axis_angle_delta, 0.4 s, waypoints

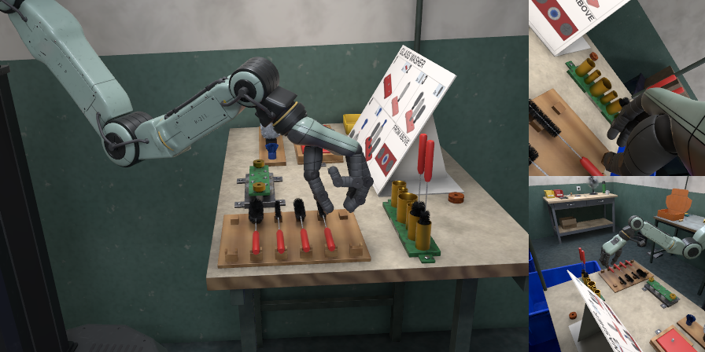R 741 -264 940, 11 -26 -96, 98 18 6, 19, tips 19 37 148, 31 75 150, 8 75 150, -14 48 80. Base. Camera 713 -1136 1349, -11 92 -38, 99 10 -5

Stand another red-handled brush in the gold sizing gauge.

position: -1.8 -1.4 -2.1; rotation: 0.93 0.30 -0.20 16.1; gripper: 1.9; thumb: 0.0 0.0 0.0; index: 0.0 -0.1 0.0; ring: 0.0 0.0 0.0
base: 0.0 0.0 0.0
